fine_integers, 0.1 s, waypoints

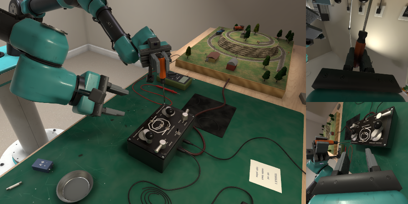R 926 -160 149, 56 66 -50, 25 -71 -66, 44. L 964 -3 201, 70 -71 0, 70 70 12, 17. Camera 1196 -489 465, -37 71 -60, 87 49 4
92649,-16010,14896,-22084,-43,-8237,4431,96376,-337,20125,6991,14361,-5248,1717

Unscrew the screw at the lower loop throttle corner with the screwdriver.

92659,-16009,14882,-22078,-153,-8317,4431,96257,-296,20072,7824,14041,-5795,0
